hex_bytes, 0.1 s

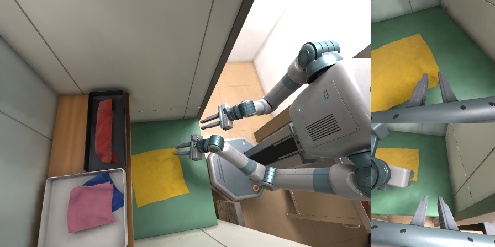R 206 917 400, -67 74 -4, -5 0 100, 26. L 67 999 270, -66 75 6, 8 -1 100, 28. Base. Camera 1850, 11 91 40, 99 -12 0

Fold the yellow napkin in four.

800800800800800800CCD7E77567CF82F8017C9C7E800800800
